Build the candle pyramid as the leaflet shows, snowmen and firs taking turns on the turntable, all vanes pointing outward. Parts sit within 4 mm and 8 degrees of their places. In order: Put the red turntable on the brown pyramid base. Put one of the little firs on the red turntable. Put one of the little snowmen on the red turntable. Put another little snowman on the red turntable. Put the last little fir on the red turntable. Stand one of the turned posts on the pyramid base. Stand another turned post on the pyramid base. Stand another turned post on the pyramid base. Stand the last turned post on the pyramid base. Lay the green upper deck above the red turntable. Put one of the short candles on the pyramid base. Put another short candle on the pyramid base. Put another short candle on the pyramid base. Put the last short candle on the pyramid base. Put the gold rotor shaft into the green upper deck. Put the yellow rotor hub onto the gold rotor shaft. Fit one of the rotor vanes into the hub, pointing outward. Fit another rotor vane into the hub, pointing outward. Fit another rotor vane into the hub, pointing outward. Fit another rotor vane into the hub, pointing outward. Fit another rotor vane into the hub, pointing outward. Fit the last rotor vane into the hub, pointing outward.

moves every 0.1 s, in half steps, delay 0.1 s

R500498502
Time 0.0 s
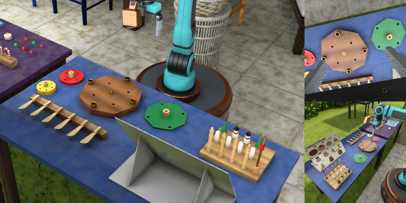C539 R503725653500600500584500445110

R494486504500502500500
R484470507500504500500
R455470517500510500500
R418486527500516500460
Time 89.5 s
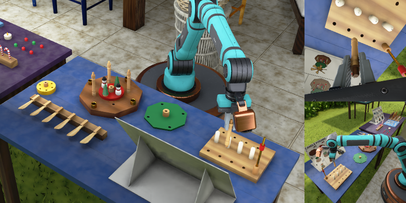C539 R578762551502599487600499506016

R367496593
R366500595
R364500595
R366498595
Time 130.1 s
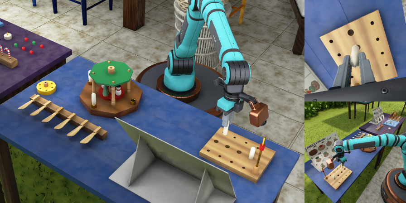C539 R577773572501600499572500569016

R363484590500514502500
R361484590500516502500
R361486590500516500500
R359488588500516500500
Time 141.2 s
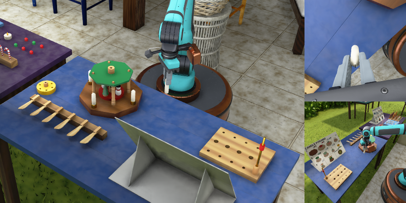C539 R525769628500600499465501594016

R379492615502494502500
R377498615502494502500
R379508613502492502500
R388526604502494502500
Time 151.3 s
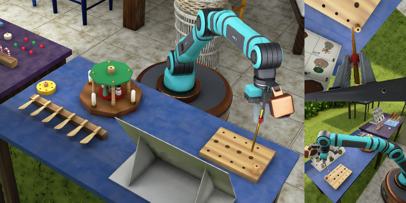C539 R597740542505597476598500518017

R370458601
R366468601
R366470603
R368470605
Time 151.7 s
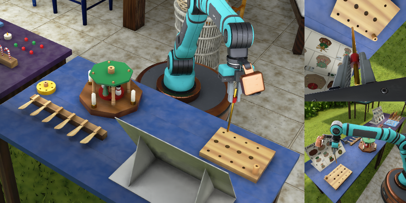C539 R575734559505597476598499519017

R368468607
R370468607
R370468607
R370470607
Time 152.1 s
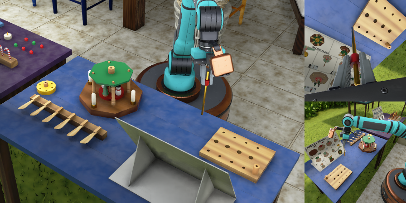C539 R555730574505597476598499519017

R368470607
R368472605
R366472605
R366474605
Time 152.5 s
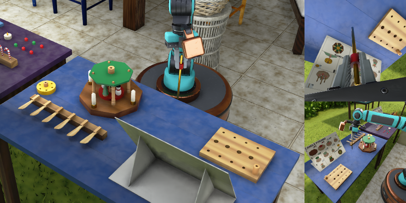C539 R533726592505597476598499519017

R366472605
R366472605
R366472605
R366474605
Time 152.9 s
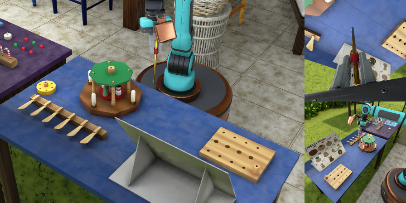C539 R510722609505597476598499519017

R366476605
R366482605
R368488605
R376508597
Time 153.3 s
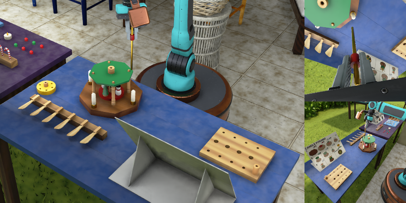C539 R487718627505597476598499519017

R389528588
R420542564
R452544539
R479532517
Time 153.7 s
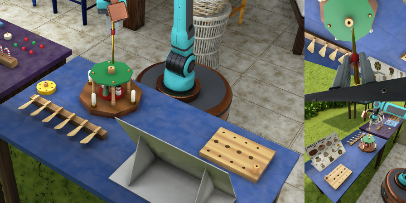C539 R469723641506597476598499518017

hold
R500504502
hold
hold
hold
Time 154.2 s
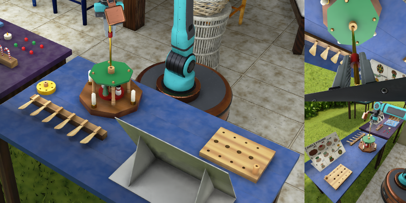C539 R468726642505597476598500518017

hold
R504498500
hold
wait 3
R502506500
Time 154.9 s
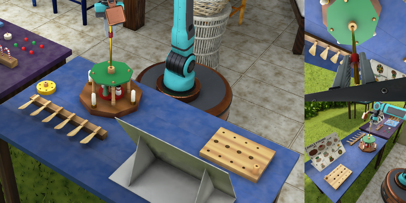C539 R468726642505597476598500518017

R504516500
R504524500
R502522500
R502516502
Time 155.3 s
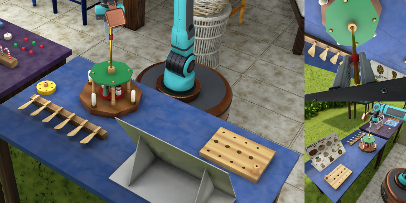C539 R468729641505597476598500518017

hold
R502500502
hold
hold
R502514502
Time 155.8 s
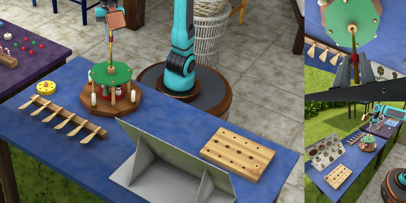C539 R468731641505597476598500518017

R502532502
R502550502
R500560500
R502564500
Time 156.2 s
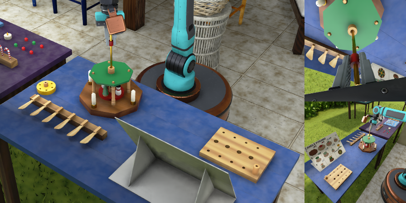C539 R468738641505597476598499518017

R502564502
R502560502
R502554502
R502546502
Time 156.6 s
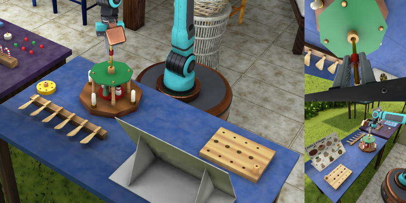C539 R468748641505597476598500518017

R502538502
R502530502
R500528502
R502526500
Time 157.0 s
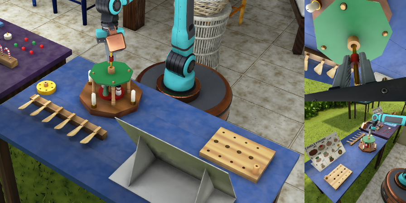C539 R468755641505597476598500518017

R502524500
hold
R502506502498502500500
hold
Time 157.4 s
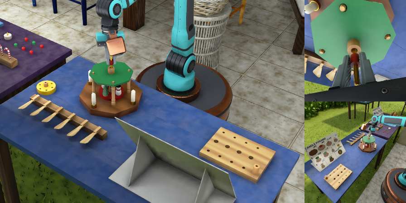C539 R468759641504597476598500518017

hold
hold
R502502500500500500510
hold
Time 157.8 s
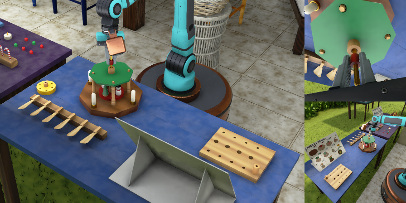C539 R468759641504597476598500518026

hold
hold
R500492502
R500472502
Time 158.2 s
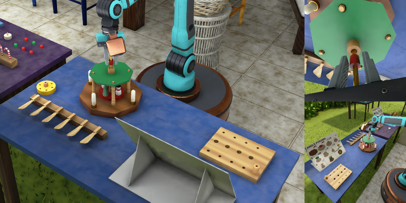C539 R468759641504597476598500518027

R500448504
R493432522504500500500
R478434543508502500500
R444460563512508501500
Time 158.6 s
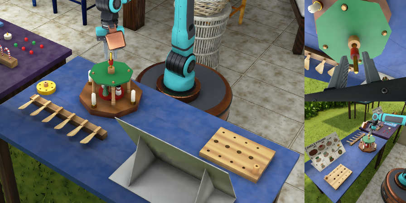C539 R467750644504597477598500517027

R412492569514512503515
R382532559516516503500
R365562543516518503500
R358584524514518501500
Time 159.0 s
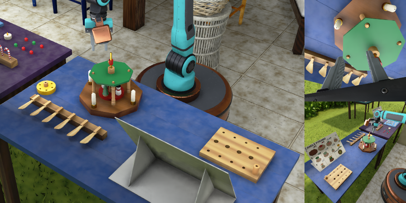C539 R450753654502599485600500509042

R355592512512518501500
R358596504512518501500
R358596500512518503500
R358598498510518503500
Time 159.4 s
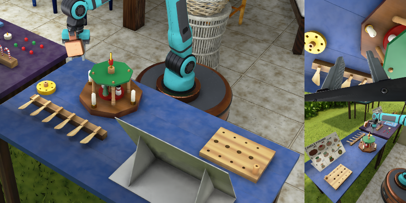C539 R425768655501600492600499498042

R362598498510518501500
R368596497510516501500
R380592497508516500500
R408578497506512502500
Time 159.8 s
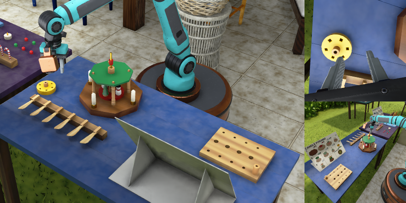C539 R402785654501600498599499488042

R436560498504508502500
R468534500
hold
R498502500
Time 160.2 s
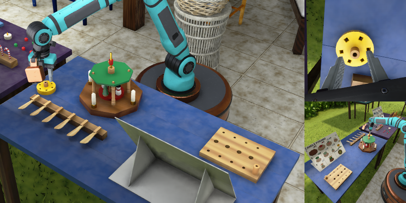C539 R394793654500600499599500485042

hold
hold
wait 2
R504496498
hold
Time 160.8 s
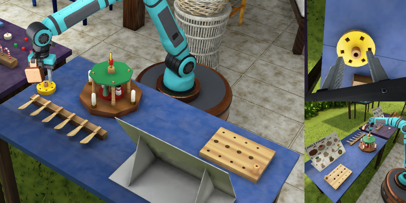C539 R393793654500600499599500485042

hold
hold
hold
R504514502500502500500
R504530502
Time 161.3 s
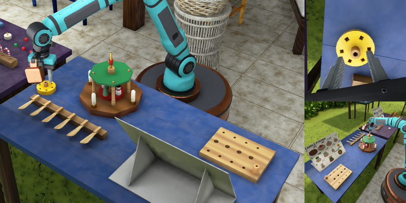C539 R394793654500600499599500485042

R504538502
R504532500
R504520500
R504508500500500500460
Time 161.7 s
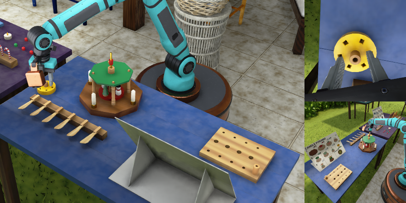C539 R394799654500600499599500484042

R502500500500500500460
R502498500500500500473
hold
R502492500
R506470500
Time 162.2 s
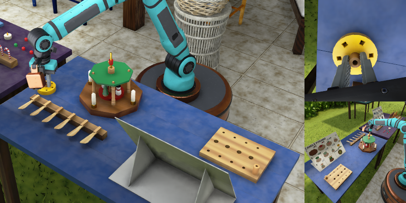C539 R394800654500600500599500484019

R514440499500502500500
R536402496500504500500
R563378492500508500500
R589366487500510500500
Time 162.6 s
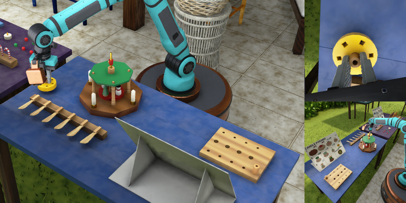C539 R396793654500600500599500483019

R605368484500512500500
R615374480500514500500
R619378479500514500500
R621380479500514500500
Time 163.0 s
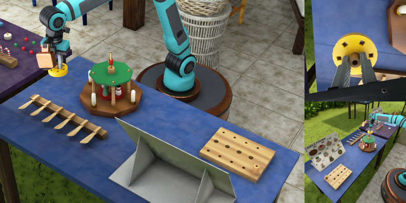C539 R412770651500600500597500477019

R623382479500514498500
R625384479500516498500
R627386479500516498500
R633394477500516500500
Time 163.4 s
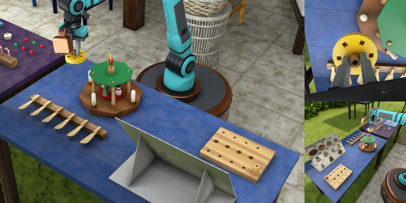C539 R433751648500600500595500468019

R637406478500516500500
R635436478500516500500
R625468479500514498500
R595504485500510498500
